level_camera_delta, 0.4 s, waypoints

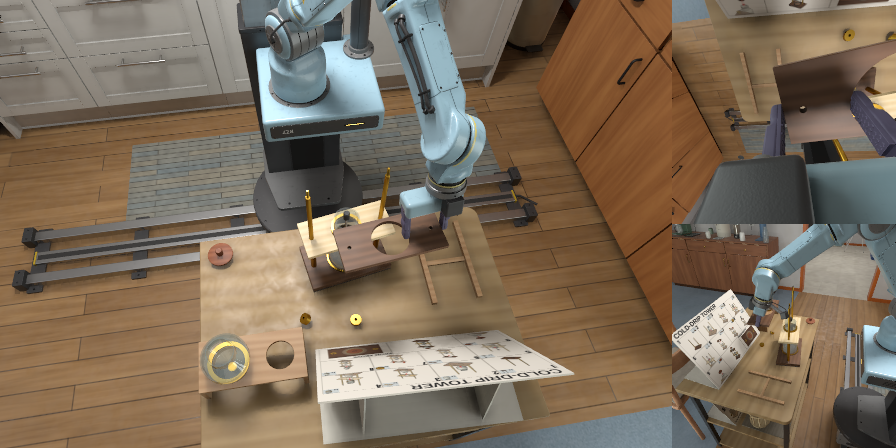R 201 736 426, 7 97 -24, -96 1 -27, 63. Base. Camera 1742, 0 87 50, 100 0 0

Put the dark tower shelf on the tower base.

R439411554500494502491
